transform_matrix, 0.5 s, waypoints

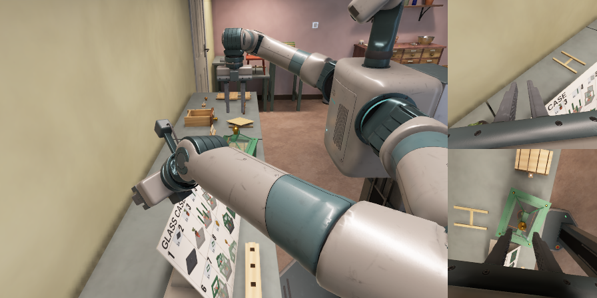R 441 -234 350, 0 0 -100, -100 0 0, 46. L 637 294 347, 63 -44 -64, -57 -82 0, 22. Base. Camera 414 752 724, 7 -87 -49, -100 -6 -4
right matrix: 0.001 -1.000 -0.003 0.441 -1.000 -0.001 -0.004 -0.234 0.004 0.003 -1.000 0.350; gripper: 0.046
left matrix: 0.529 -0.569 0.629 0.637 -0.365 -0.822 -0.437 0.294 0.766 0.001 -0.643 0.347; gripper: 0.022
base: 0.000 0.000 0.000

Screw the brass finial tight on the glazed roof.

done
